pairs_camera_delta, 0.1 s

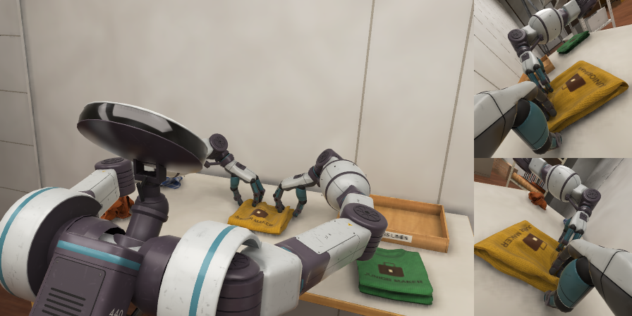R 194 196 1620, -12 91 40, -89 -28 37, 37, tips 21 29 153, 30 87 155, 6 87 154. L 41 171 1687, 12 95 30, -94 1 35, 38, tips 21 -29 153, 30 -87 155, 5 -87 155. Base. Camera 1487, 3 -95 -30

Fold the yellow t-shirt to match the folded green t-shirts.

R: position x=-2 y=+3 z=+3 rotation rx=+0.0 ry=-0.1 rz=+0.1 grip=-9 thumb thumb_x=+0 thumb_y=+4 thumb_z=+0 index index_x=+0 index_y=-8 index_z=-1 middle middle_x=+0 middle_y=-5 middle_z=+0 | L: position x=+2 y=+3 z=+1 rotation rx=-0.1 ry=+0.0 rz=+0.0 grip=-8 thumb thumb_x=+0 thumb_y=-4 thumb_z=+0 index index_x=+0 index_y=+5 index_z=+0 middle middle_x=+1 middle_y=+6 middle_z=-1 | base forward=+0 left=+0 turn_left=+0.0
